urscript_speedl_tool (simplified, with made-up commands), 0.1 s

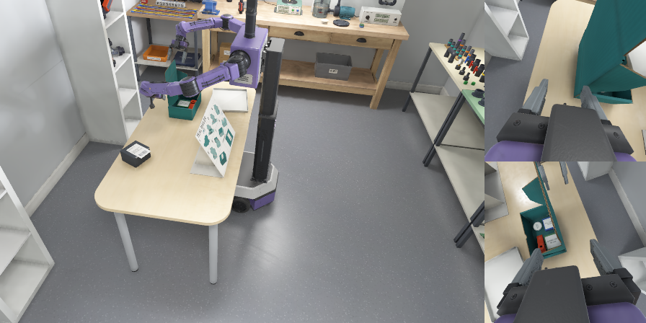R -388 1023 2163, -19 81 -56, -95 -2 30, 94. L -470 1157 1897, 11 69 71, 99 -1 -15, 66. Base. Camera 1315, 4 66 75, 100 -6 0

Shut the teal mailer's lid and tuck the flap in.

right: speedl(in_tool([0.221, -0.020, -0.009, -0.19, -0.78, 0.33]), a=5)
right: rq_move(1)
left: speedl(in_tool([0.009, -0.027, 0.202, 0.03, -0.33, 0.02]), a=5)
left: rq_move(77)
set_base([0.000, 0.000, 0.00])
